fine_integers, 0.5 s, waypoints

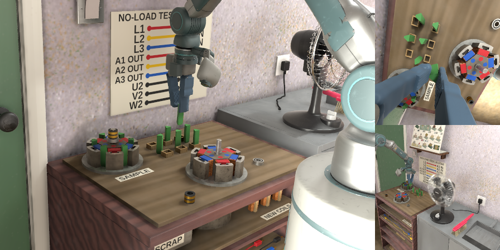R 618 -141 174, 1 0 -100, -99 16 -1, 14. Camera -204 929 604, 56 -75 -34, -79 -61 6
61816,-14073,17406,-20368,23877,-90,1399

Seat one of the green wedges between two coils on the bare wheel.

46506,-13525,18427,-20528,23947,145,20
